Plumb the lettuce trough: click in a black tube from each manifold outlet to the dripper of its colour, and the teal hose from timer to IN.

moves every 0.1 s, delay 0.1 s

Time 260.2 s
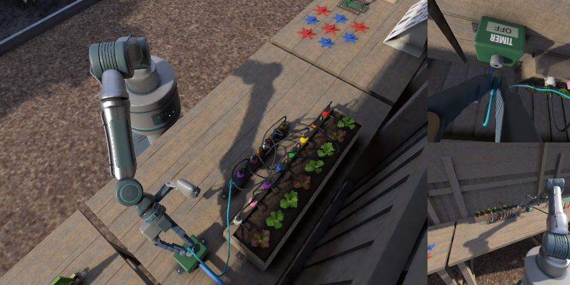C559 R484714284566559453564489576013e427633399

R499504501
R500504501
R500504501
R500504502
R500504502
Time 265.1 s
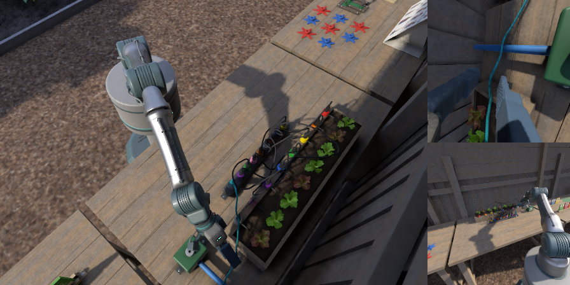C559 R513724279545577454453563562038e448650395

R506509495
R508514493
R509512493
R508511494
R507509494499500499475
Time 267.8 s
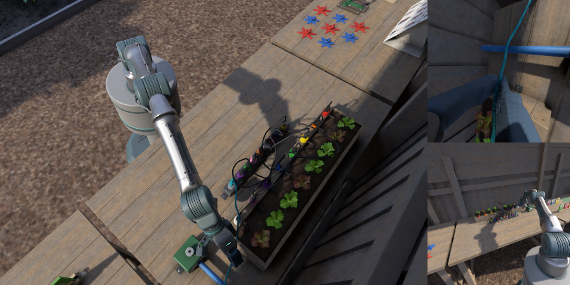C559 R519720275543576451453565560004e452658392

R483464510494504507500
R478467510492505510500
R474470510492507512500
R471475511493510513500
R469479511494512512500
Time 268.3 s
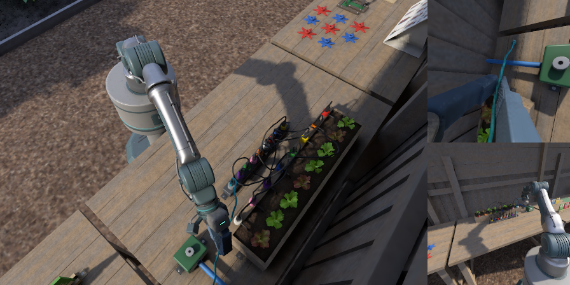C559 R508704280526574438448565556004e449637403

R466484512496514511500
R463488513497516509500
R463494515498517505500
R463498518500518502500
R464499520501519501500
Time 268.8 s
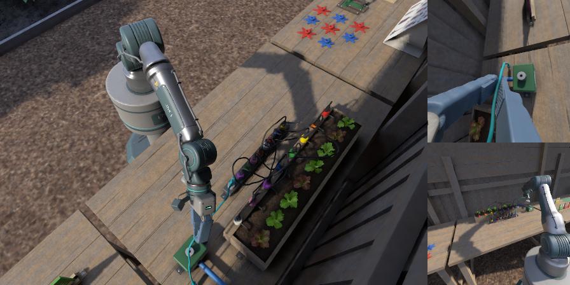C559 R489698286498572431455562565004e448626412

R466500522501519500500
R468502525501519499500
R470505527502519499500
R472506529502518498500
R474508530503518497500
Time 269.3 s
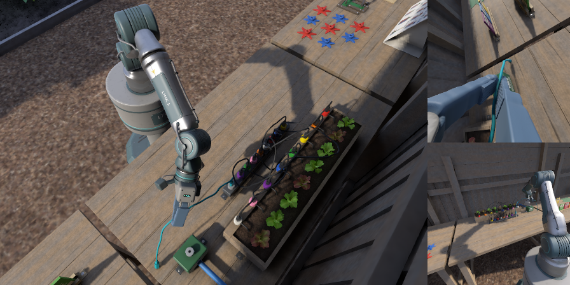C559 R472699298476573436481561577004e445619419

R476507532503518497500
R479507532502517497500
R484504528501515498500
R488501523501512499500
R494500514501507500500
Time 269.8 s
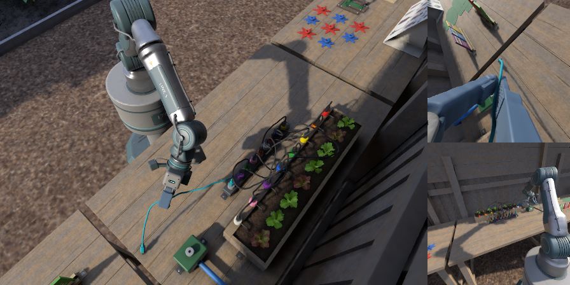C559 R460703313463577447508559580004e443614424

hold
hold
hold
hold
hold
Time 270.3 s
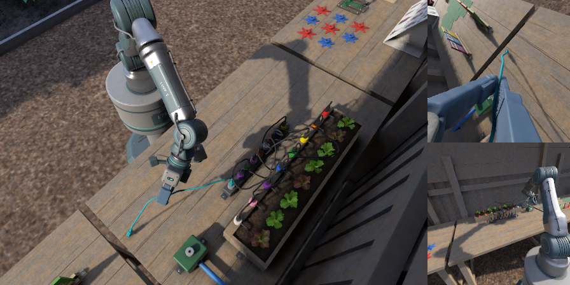C559 R459703315461577449511558580004e443614425

hold
R500499500
hold
R500498501
hold
hold
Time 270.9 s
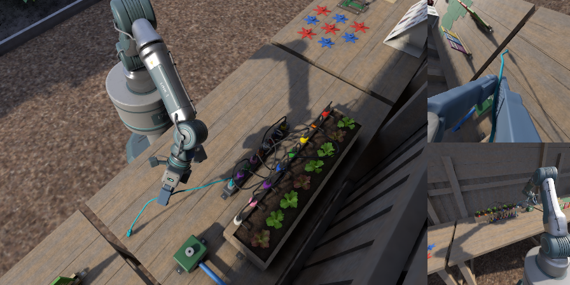C559 R460703315461577450511558580004e443614425

hold
R497499510500504499500
R493499519500509499500
R491500526500512499500
R492504528500513498500
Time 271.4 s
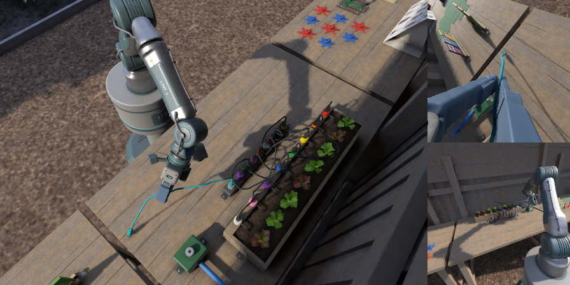C559 R458703319458577452516558580004e443613426

R493510526501512498500
R495516523501511498500
R497522520500509499500
R498524517500507499500
R499525514500506498500
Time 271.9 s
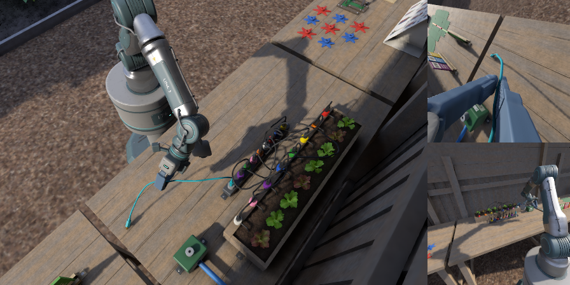C559 R455710331452579461534557574004e443612428

R499526512500505498500
R500526510500504498500
R501526508500503498500
R501521505500502498500
R501516503500501498500
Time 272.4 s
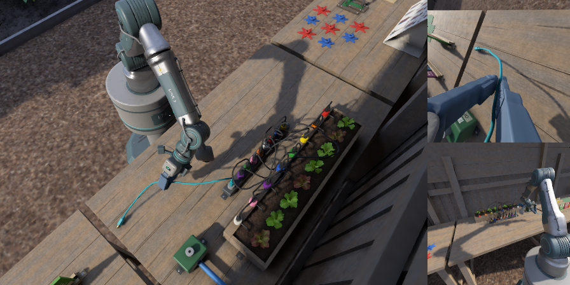C559 R455725337451580465543556571004e446616424

R500508502
hold
hold
hold
R500489501501500501500
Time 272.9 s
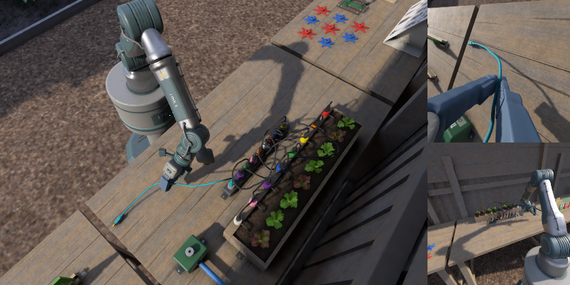C559 R455730337452581466544556570004e447617423

R499478501501500503500
R499469501500500505500
R499467501500499506500
R499465498501498507500
R499465495501498507500
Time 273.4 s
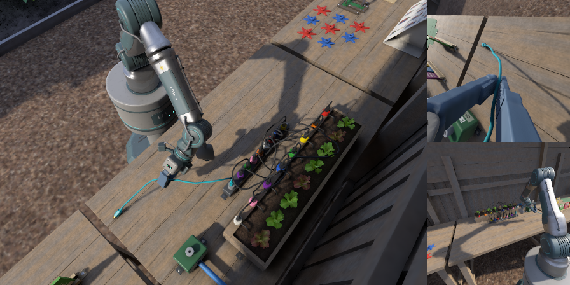C559 R455719337448578466540558571004e446614426

R500466493500497506500
R500468493500496506500
R500473495500497505500
R500479497500498504500
R500488499
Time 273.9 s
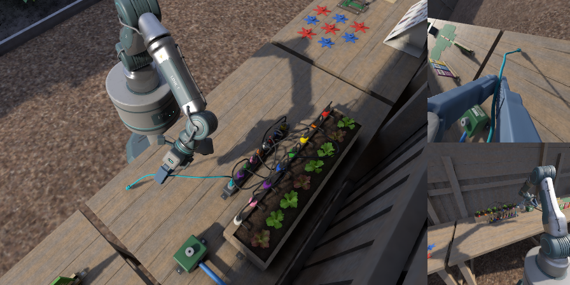C559 R455702334442573464530561574004e446612429

hold
R499499501
hold
hold
hold
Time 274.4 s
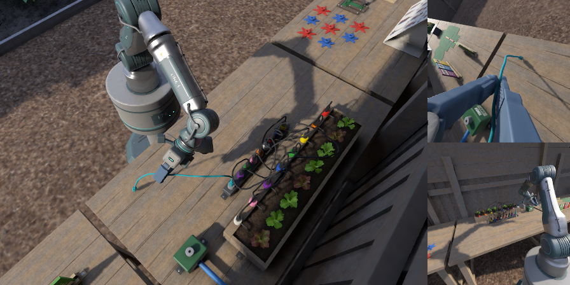C559 R455699333441572463528561574004e446612429

R502507502
R505515502
R509522501500500499500
R511524502
R512525503500500499500
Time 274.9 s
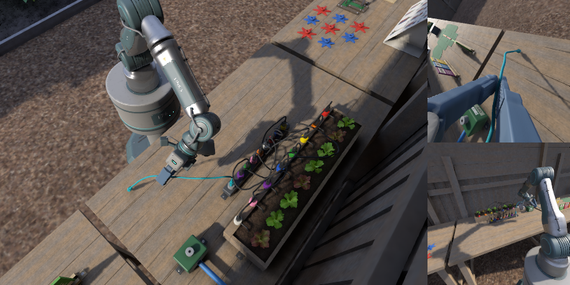C559 R457705333441572463528561574004e448614427

R513524502499499498500
R513524502
R511525503500500498500
R508526502500500497500
R503525500500499497500
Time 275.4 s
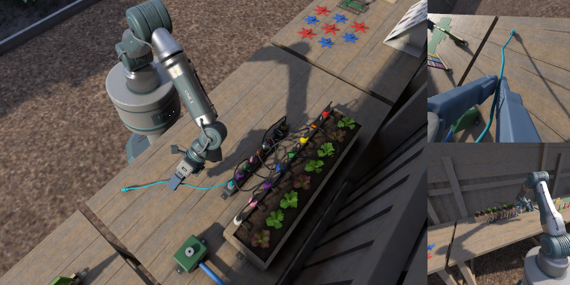C559 R463719334443573463530561574004e453620423

R492520499500499497500
R481514498500499497500
R474506497500500497500
R474501496500500497500
R478499496500499497500
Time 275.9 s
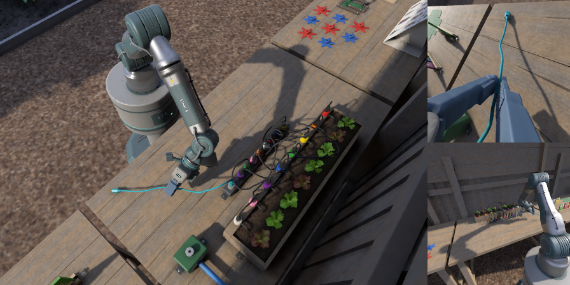C559 R458729333447576463532559574004e451621420

R483499498500499497500
R491498500
hold
R500499501
R500499501
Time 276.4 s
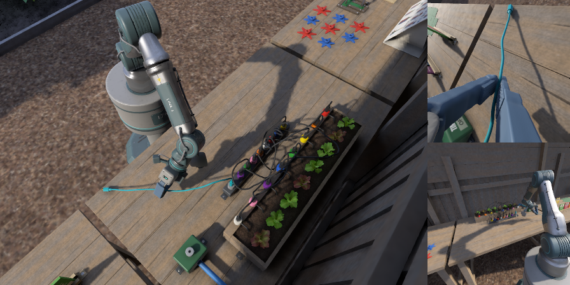C559 R450729331450578462534557575004e446618420

R500498500
R502498495499497500500
R505499489499494500500
R508499484500492500500
R509498482500491500500
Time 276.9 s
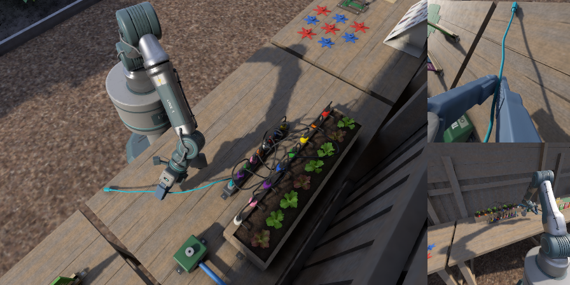C559 R451730329452578460531558576004e446619420

R508498485500492500500
R506498489499494500500
R504498494
R501498499500499500500
hold
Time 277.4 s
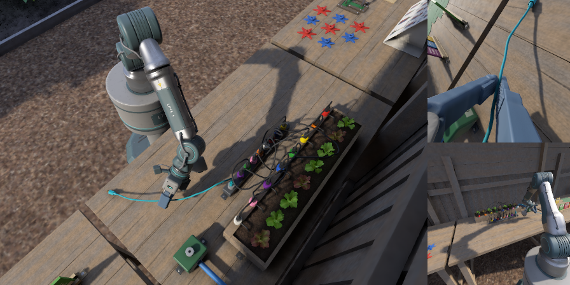C559 R455730321457578455522558579004e447621417

hold
hold
hold
R500499501500500500521
hold
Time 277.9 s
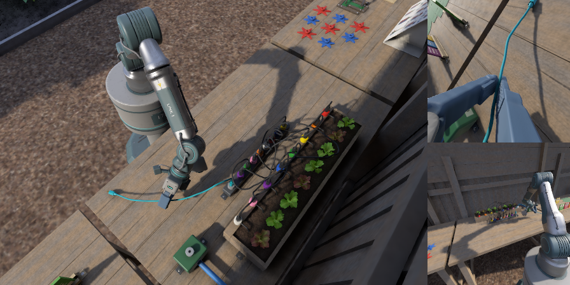C559 R455729321457578455521558579004e446621417

hold
hold
R501496503
R503485509502499501500
R503473515506498503500
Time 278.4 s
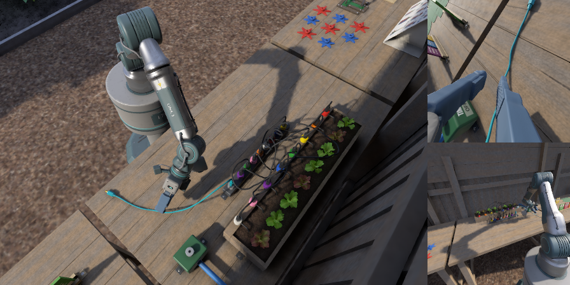C559 R455729322457578455521557579025e446621418

R498471519511497505500
R490476518515497507523
R481482516517497509500
R474485516517497510500
R467490516516498510500
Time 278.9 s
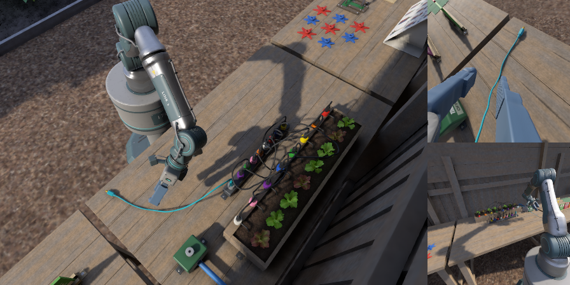C559 R450717330449581471510539592049e444616422

R461494515516499511500
R457499514515500513500
R454503514514500514500
R452506513514501514500
R451509512513502515500
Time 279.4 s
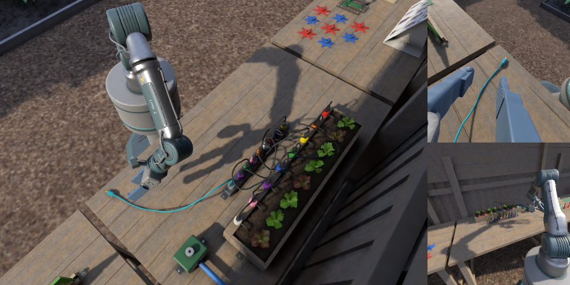C559 R428716337433574492503513599048e440618418

R453513510511502516500
R456516510510502517500
R461518508509503517500
R467520507508504517500
R476522505505503514500
